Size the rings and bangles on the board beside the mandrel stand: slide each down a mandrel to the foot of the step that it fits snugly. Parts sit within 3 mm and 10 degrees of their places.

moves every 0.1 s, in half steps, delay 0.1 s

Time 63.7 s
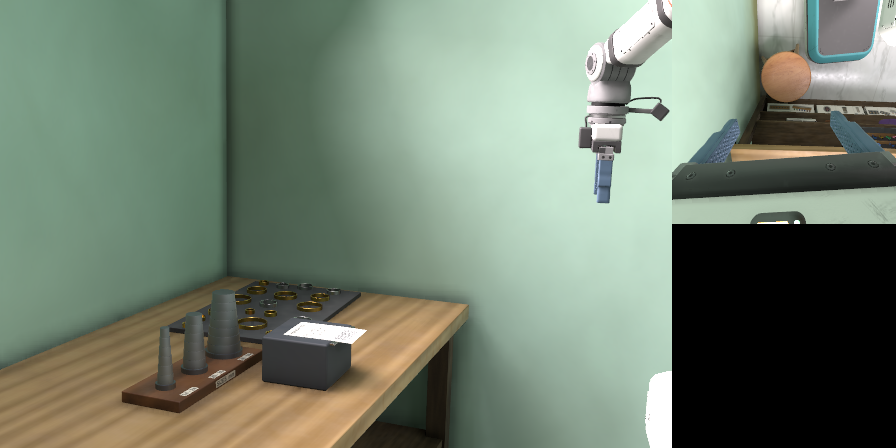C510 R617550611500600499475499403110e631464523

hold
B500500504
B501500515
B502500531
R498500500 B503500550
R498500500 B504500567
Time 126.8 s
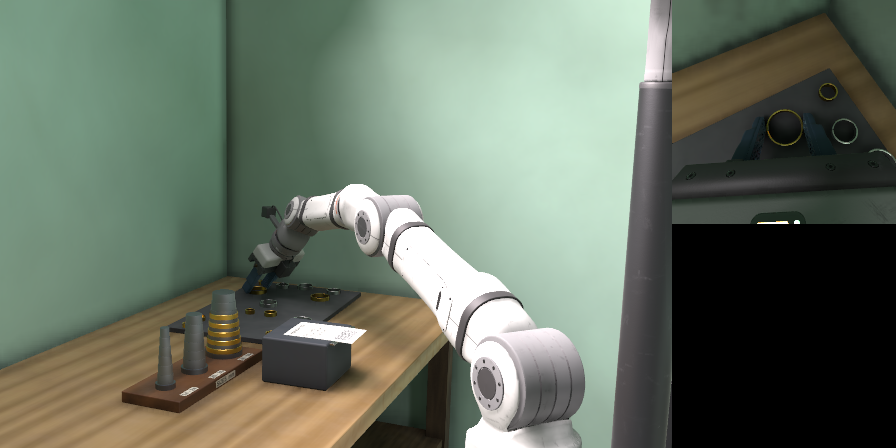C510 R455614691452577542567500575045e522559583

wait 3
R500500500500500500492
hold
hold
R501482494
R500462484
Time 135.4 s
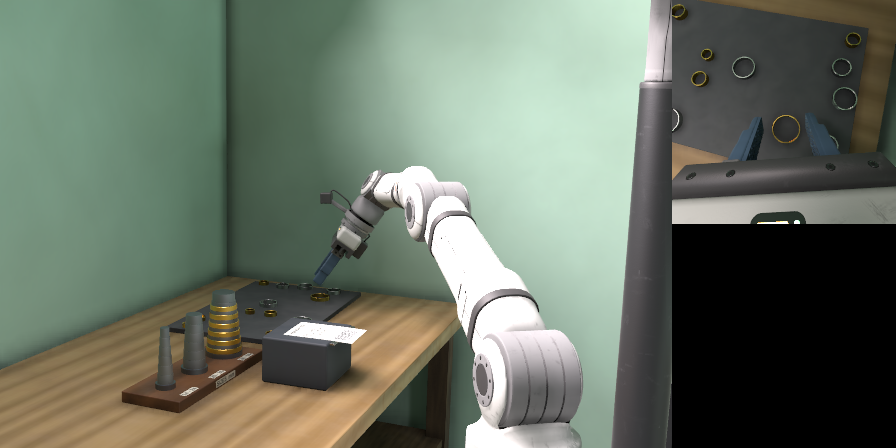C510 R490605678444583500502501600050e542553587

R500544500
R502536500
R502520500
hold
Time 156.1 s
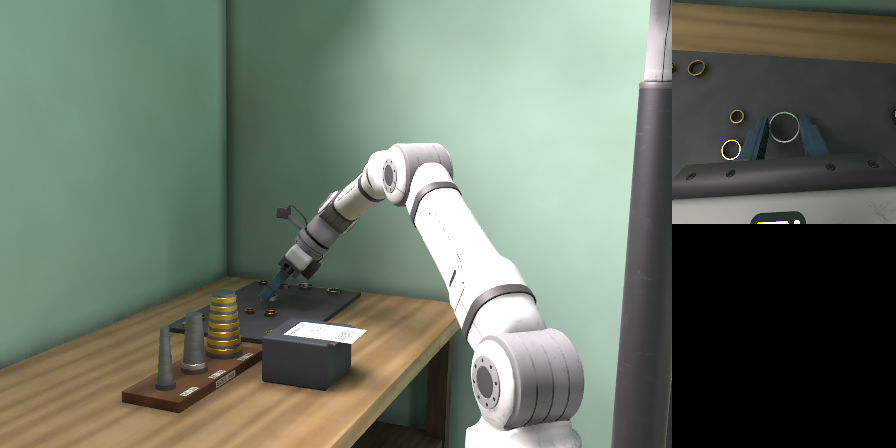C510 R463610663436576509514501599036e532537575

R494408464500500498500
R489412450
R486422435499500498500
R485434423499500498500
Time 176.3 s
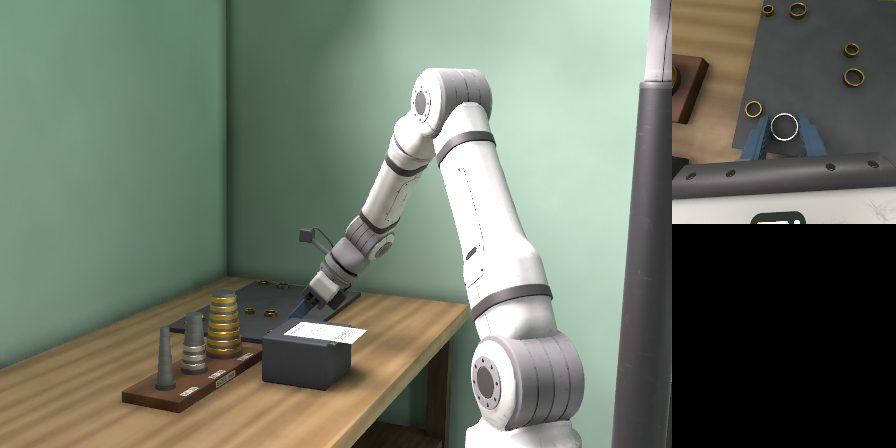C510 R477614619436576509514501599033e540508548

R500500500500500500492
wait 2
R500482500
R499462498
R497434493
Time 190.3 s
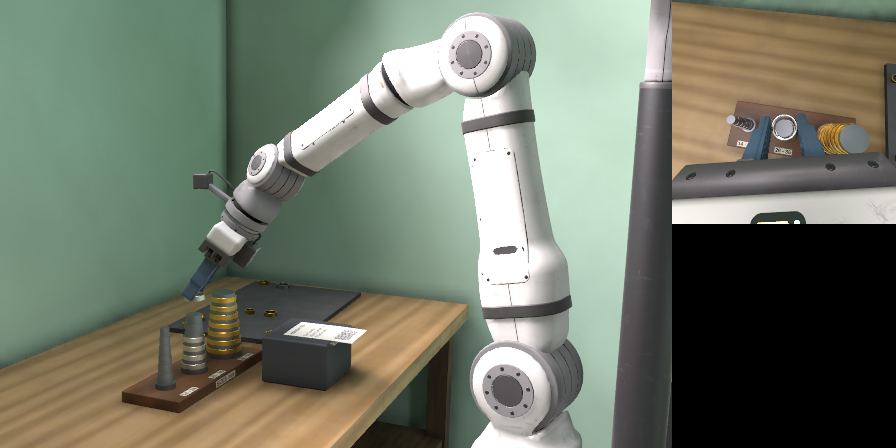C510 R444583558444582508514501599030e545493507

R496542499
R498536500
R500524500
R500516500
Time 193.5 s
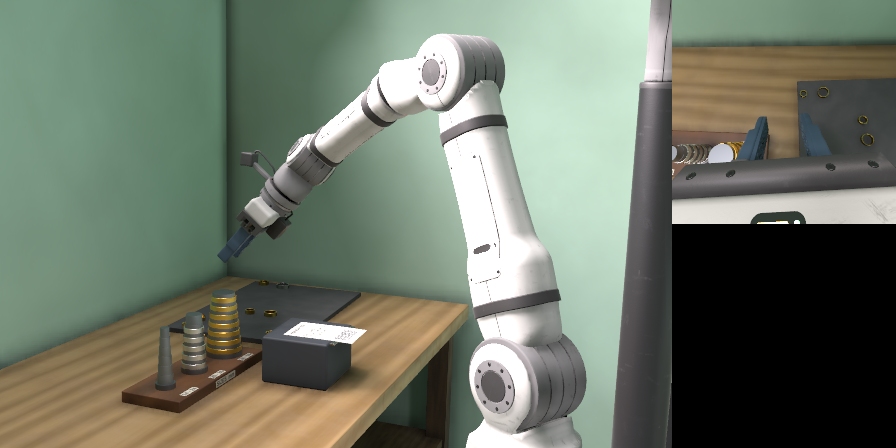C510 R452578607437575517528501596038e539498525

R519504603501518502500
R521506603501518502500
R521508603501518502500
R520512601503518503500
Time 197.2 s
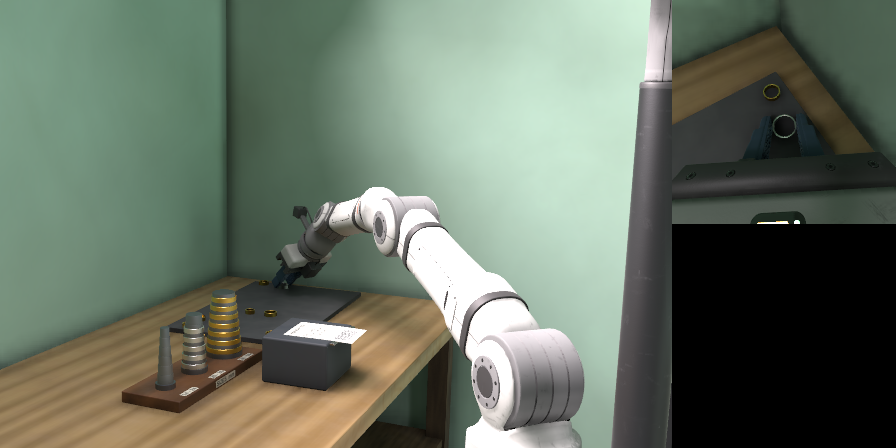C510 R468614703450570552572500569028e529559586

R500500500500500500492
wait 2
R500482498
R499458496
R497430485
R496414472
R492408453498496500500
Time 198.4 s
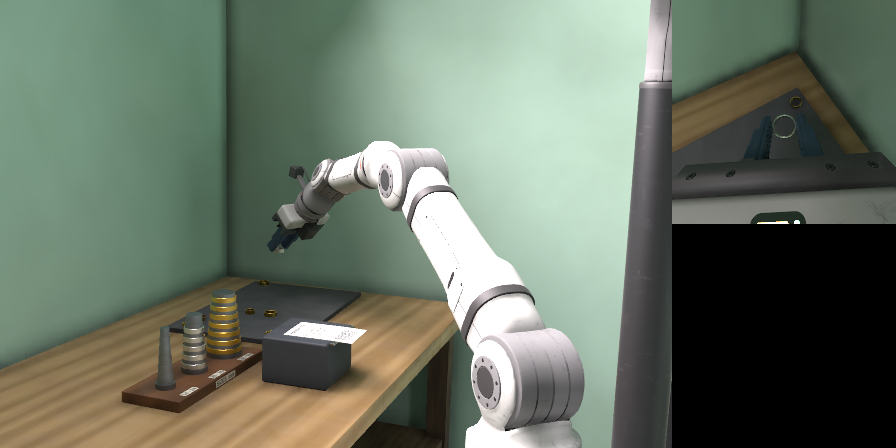C510 R466589689449570550570500572028e530536574

R481460403498490500500
R482470399497490497500
R481476397497490497500
R481482397499488498500
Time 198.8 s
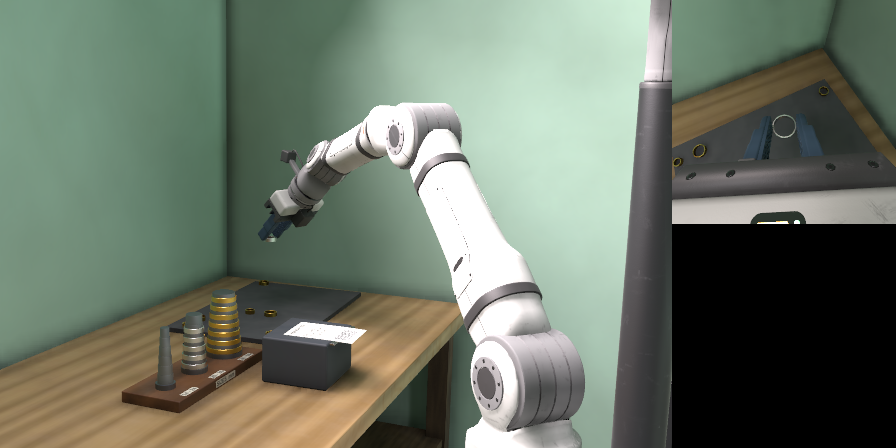C510 R463580669446571546565500576028e532519559

R481486397499488498500
R481490395497488497500
R479492395497488497500
R481496395499488498500
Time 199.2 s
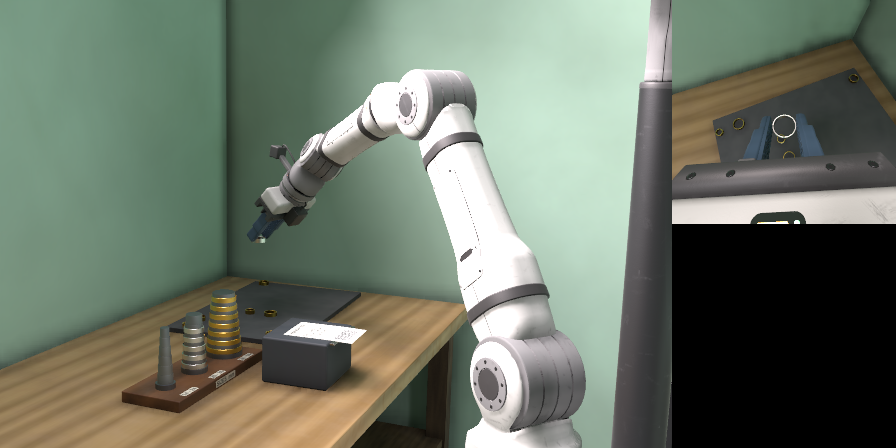C510 R459577647444572541559500581028e535507545

R481498395498486500500
R481500395498486500500
R479502395497488497500
R479506395497488497500
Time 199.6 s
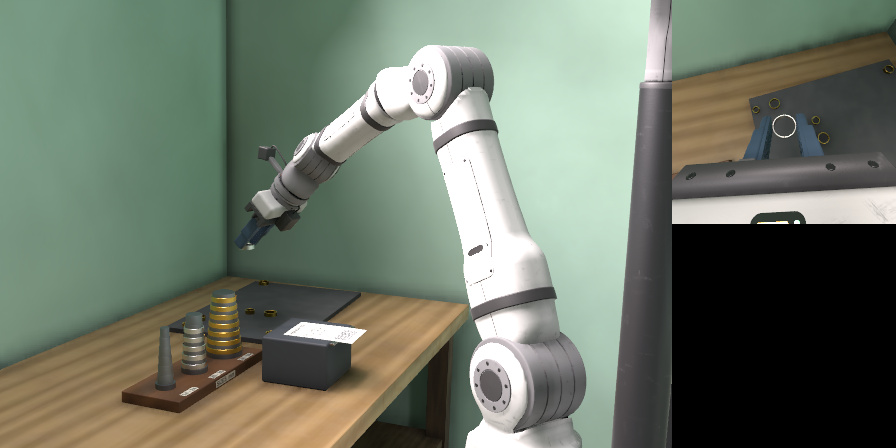C510 R456577625441573535551500586028e538500531

R481506395499488498500
R481506397499488498500
R481508395499488498500
R481510395499488498500
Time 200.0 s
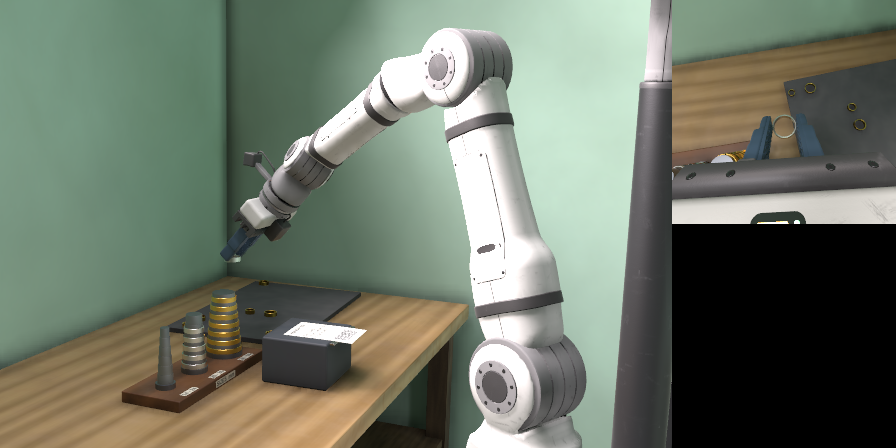C510 R452578603440574529544500590028e541496520

R481510395499490498500
R479512397499490498500
R481514397498490500500
R482512399498492500500
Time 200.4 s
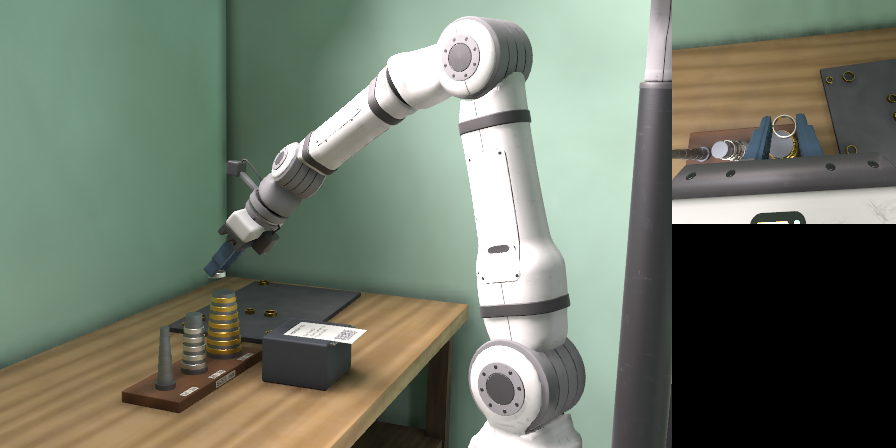C510 R448580581439576525537500593028e545493510

R483510404498492500500
R485510425
R489508450498496500500
R496504474
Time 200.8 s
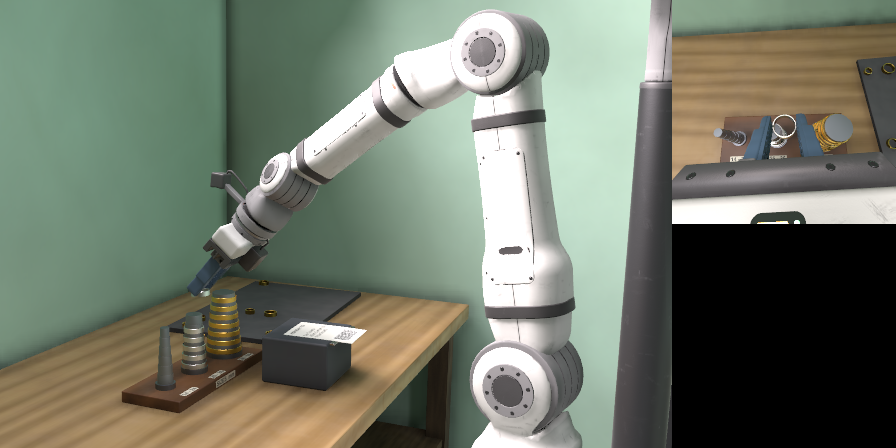C510 R445583562438576521533500595028e548492504

hold
hold
hold
R496508501
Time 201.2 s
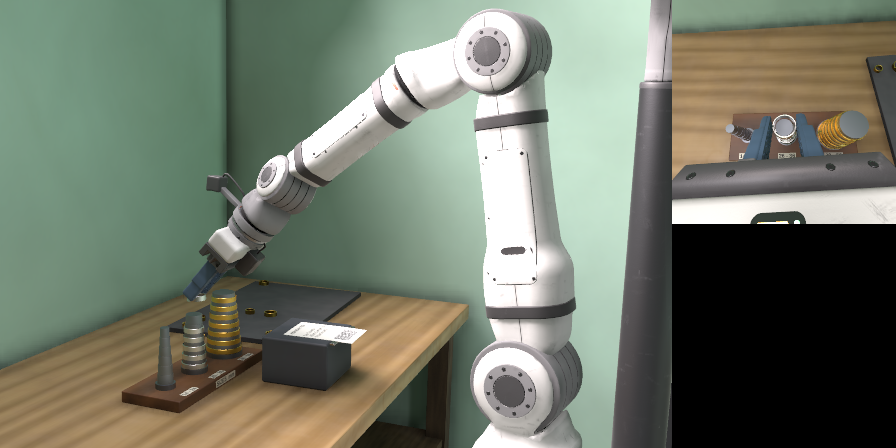C510 R445583558438576520532501595028e549492503

R492518500
R492524500
R496522499
R500518500
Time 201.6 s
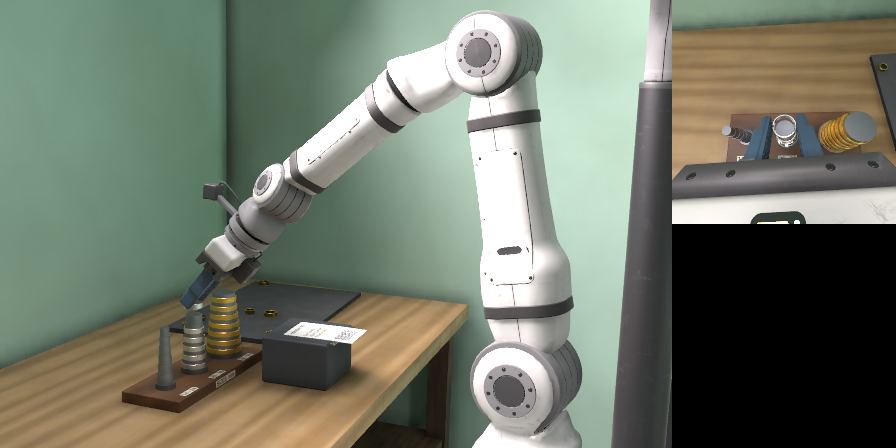C510 R444586558439576520532501595028e547492504

R500514500
R500510498501500502500
R502508499503500507500
R502512499502498509500
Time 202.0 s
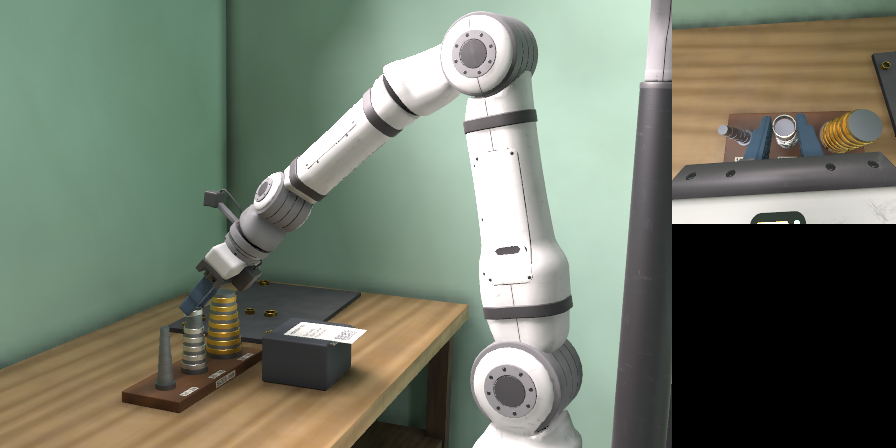C510 R443589558437575521532500595028e545492505

R500514500502500509500
R500510500502500509500
R500512500503500507500
R500512500
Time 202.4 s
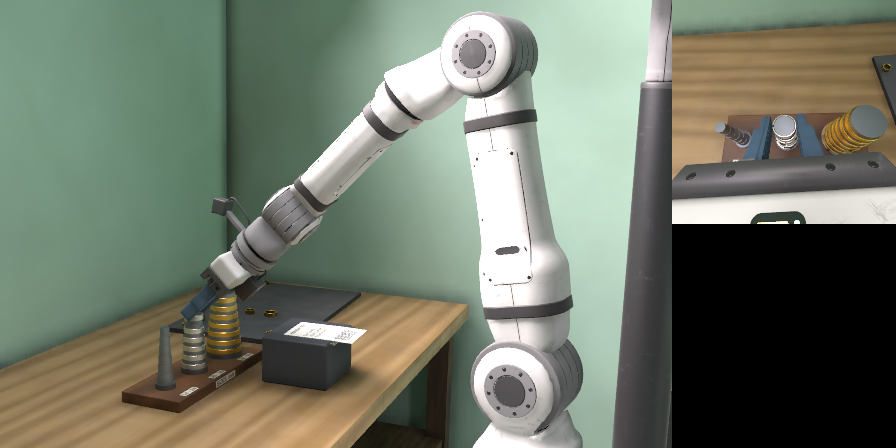C510 R444591558432570522531501595028e545492506

hold
hold
hold
R500502500500500500510
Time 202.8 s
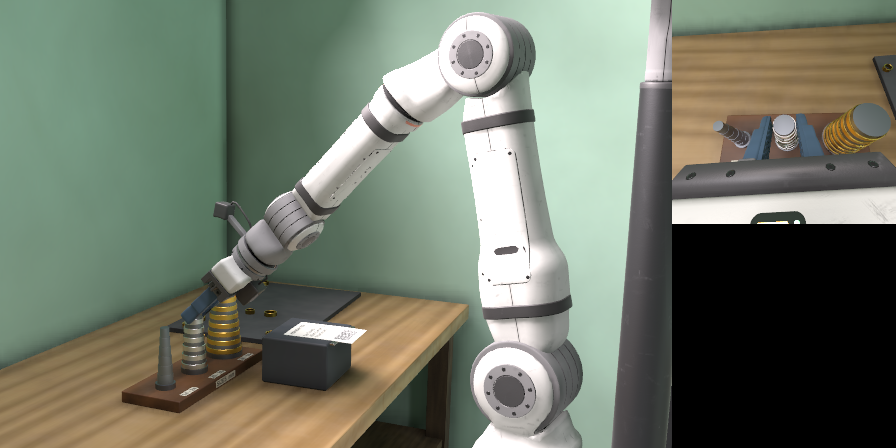C510 R444592558431569522531501595028e545493506

R500502500500500500507
hold
hold
R498488501
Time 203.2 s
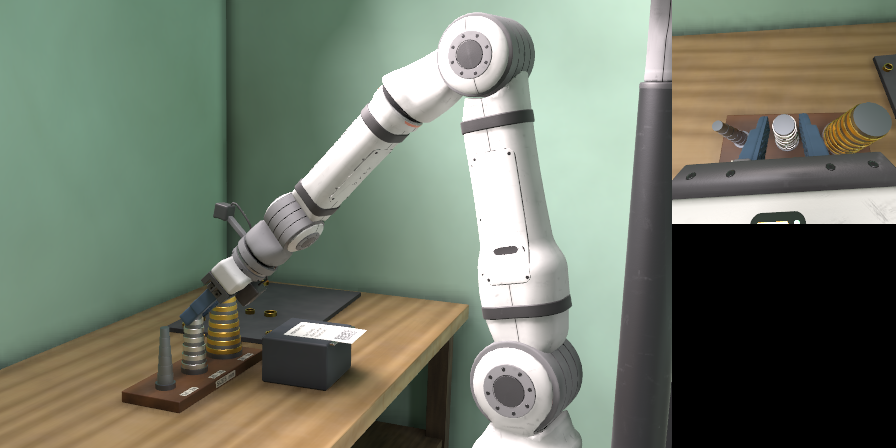C510 R443592558431569522531501595035e545493506

R498470501
R497458522
R493458556
R488474588
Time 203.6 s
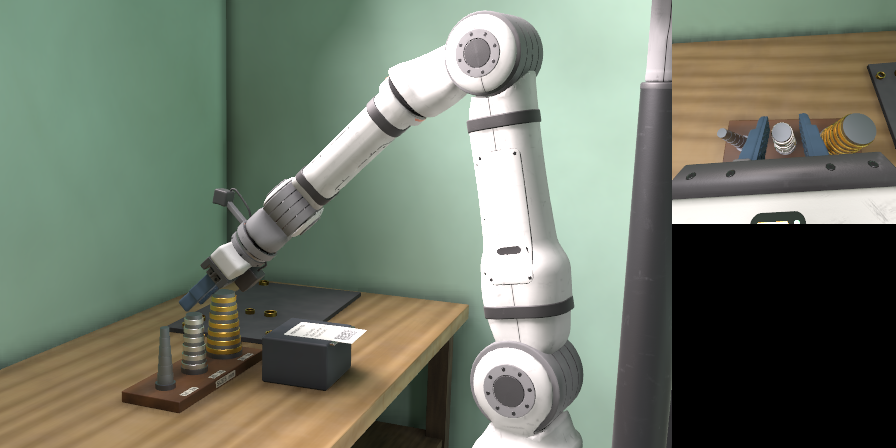C510 R443586561431569522531501595035e546492505

R487494602500498500500
R486508606500496500500
R486516606500494500500
R486522604502494500500
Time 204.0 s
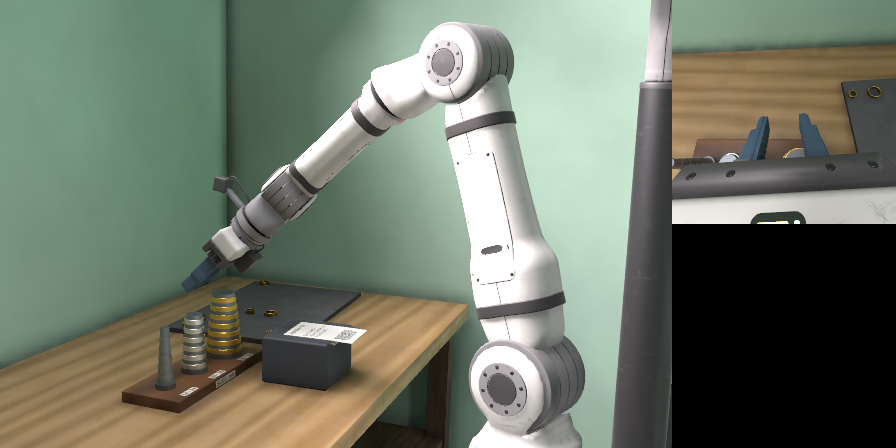C510 R440585582431570520529501596035e540495515

R487526602502494500500
R487530602500496500500
R487532602500496500500
R487534600502494500500
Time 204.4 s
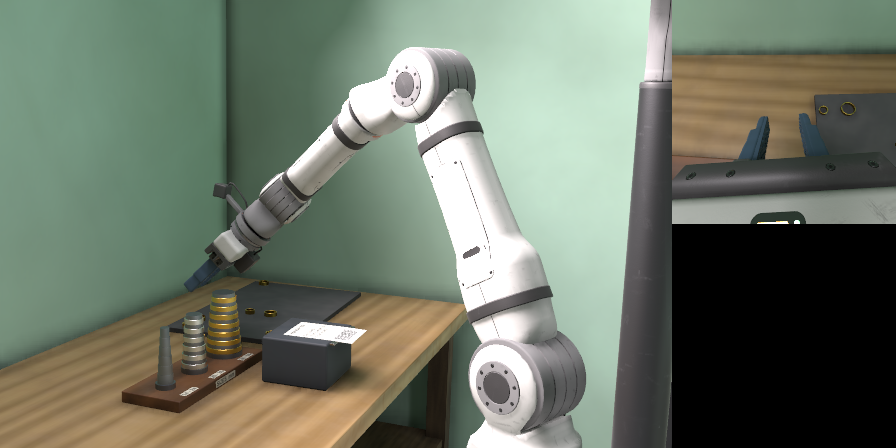C510 R436591604430570517525501597035e531502530

R488538598502494500500
R488542596500496500500
R487542591500496500500
R490538578
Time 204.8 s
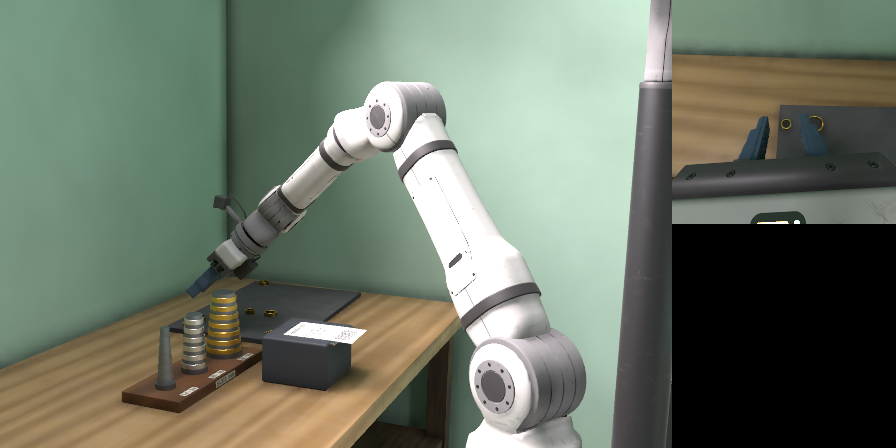C510 R434598621430570515521501598035e524513547

R493530556501498502500
R497518532
hold
R500500502
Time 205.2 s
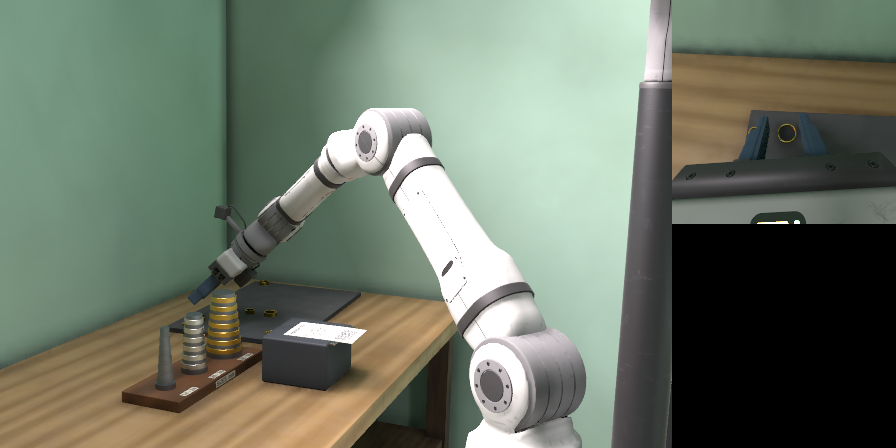C510 R432605634429569513519501598035e520523557

hold
hold
R500518500
R500536500
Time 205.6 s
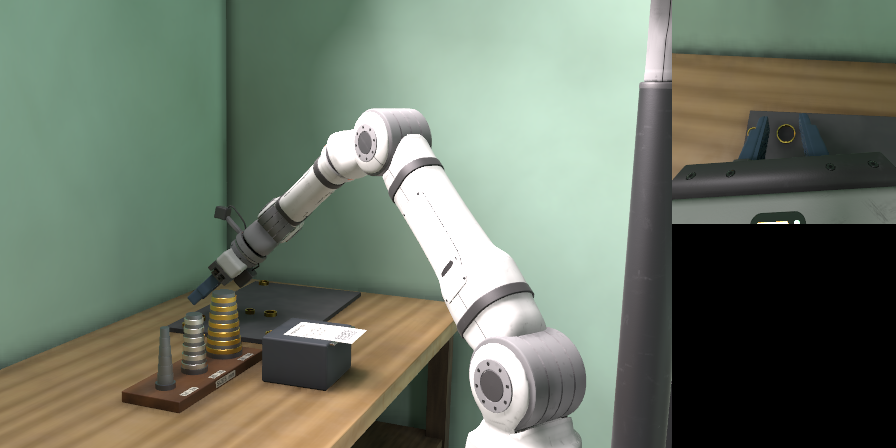C510 R432605634429569514519501598035e520523557

R500544500
R502536500
R502520500
hold
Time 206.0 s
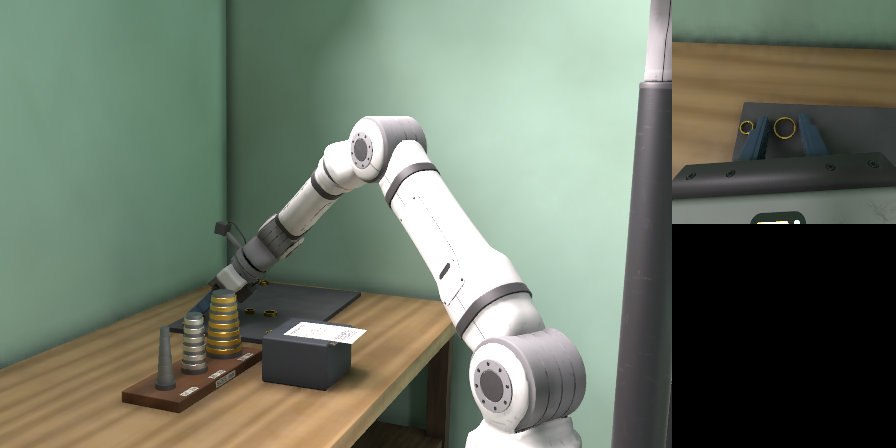C510 R432613634429569514519501598035e519526559

hold
R500498498500500500492
hold
R500500500
R500500500500500500492
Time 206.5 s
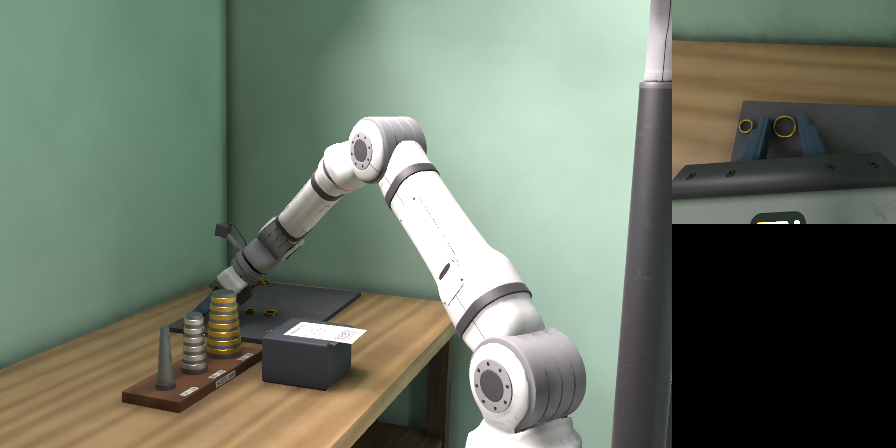C510 R432614634429569514520501598028e519526559

hold
R500500500500500498492
hold
R500500500500500500500
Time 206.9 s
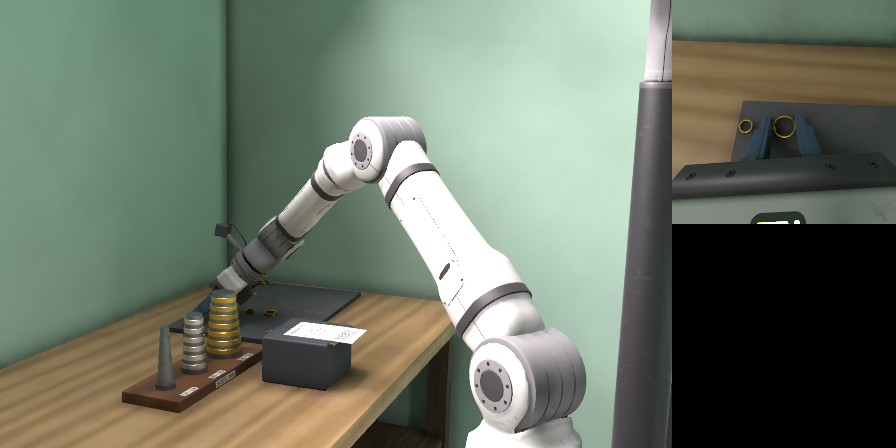C510 R432614634429569514520500598026e518526559

hold
hold
R501482496
R501464488
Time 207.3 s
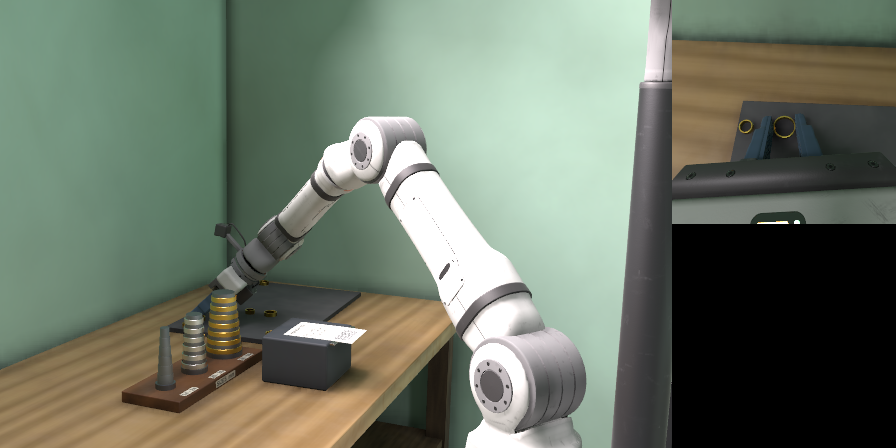C510 R432614634429569514520500598026e518526559

R502444466
R501436443
R501434424499500498500
R503442415
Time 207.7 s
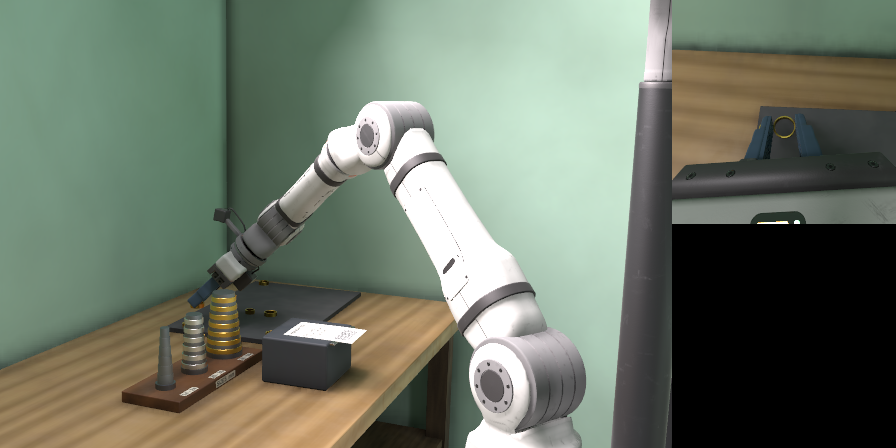C510 R432604628429569514520500598026e521518553

R505452409499500498500
R503458406499500496500
R504462404
R504466402499500496500
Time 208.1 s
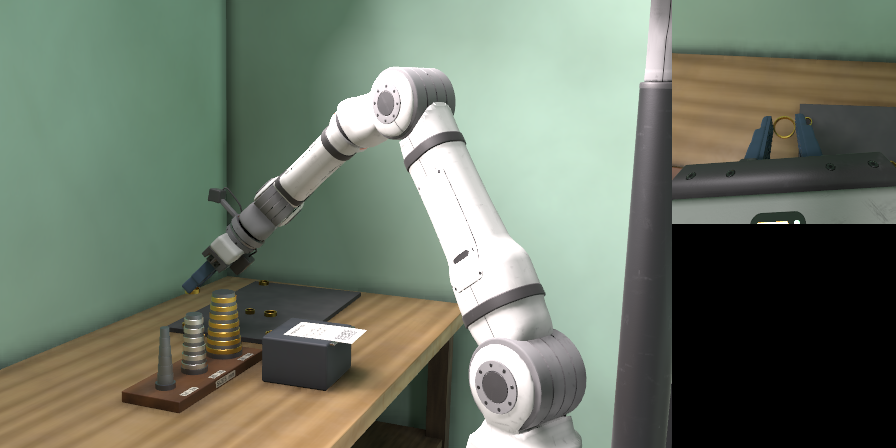C510 R433593609431571514520500598026e526507538

R504470400
R503474400499498496500
R503478398499498496500
R503480398499500496500
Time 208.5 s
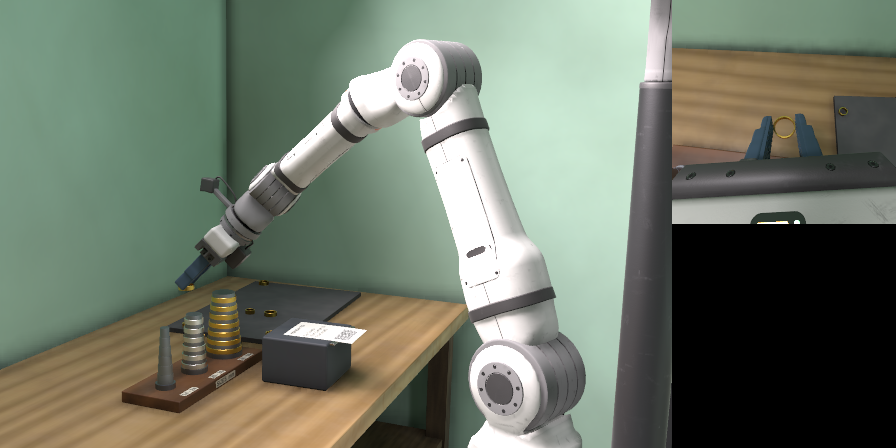C510 R434587591432572514520500598026e532499524

R503482398499500496500
R503486398
R503490396497500497500
R503494396497500497500
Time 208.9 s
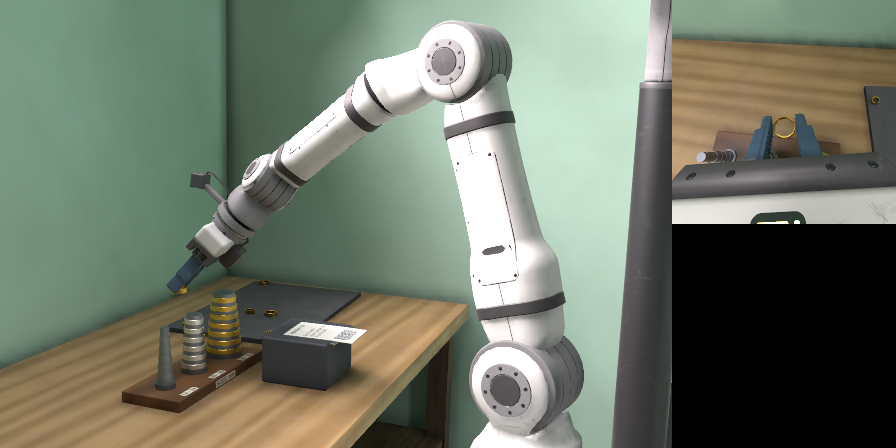C510 R436583567435575514520500598026e540494511

R504498400
R503502408499498498500
R502502429
R501502451
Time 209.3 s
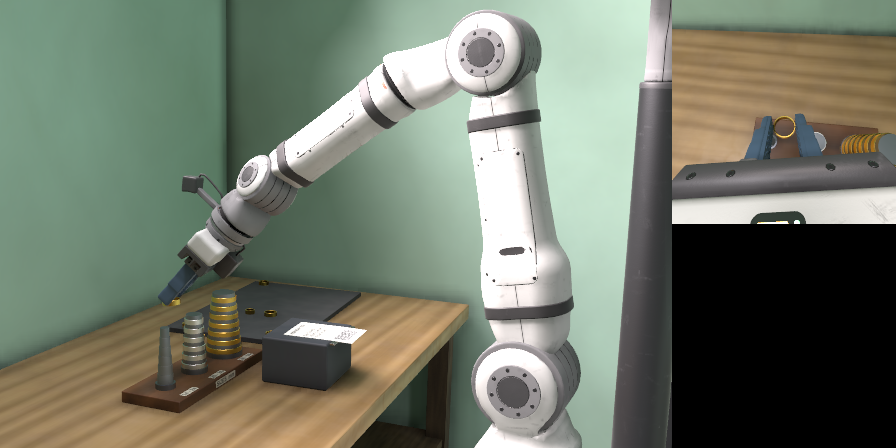C510 R437583546436576513520500598026e547492503

R500502475
R500500492
hold
hold
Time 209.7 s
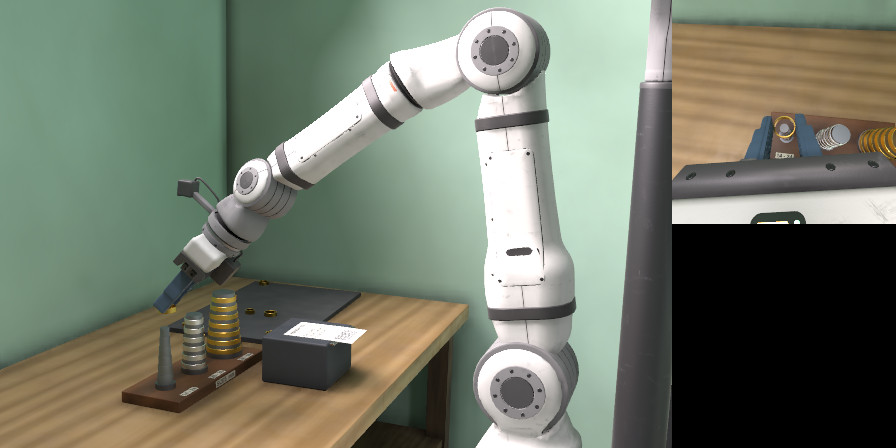C510 R437583540436576512520501598026e549492501

R496516499
R492534500
R492554500
R496566499
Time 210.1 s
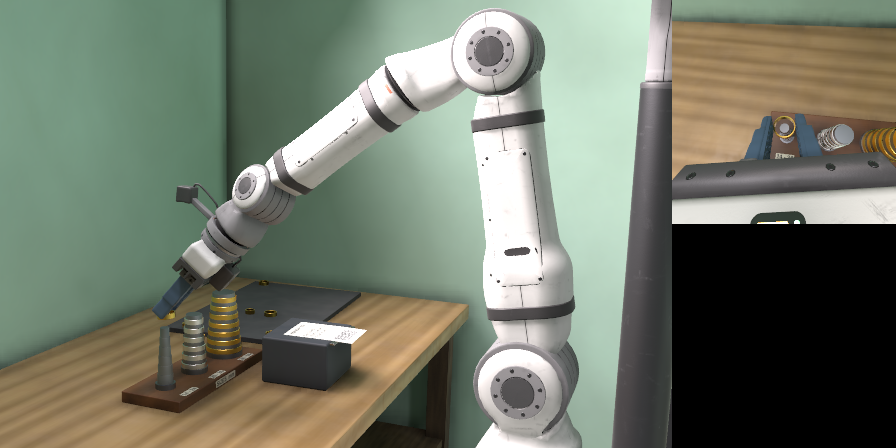C510 R437585540436576512520501598026e546492502

R500564500
R500558500
R502548500
R502540500
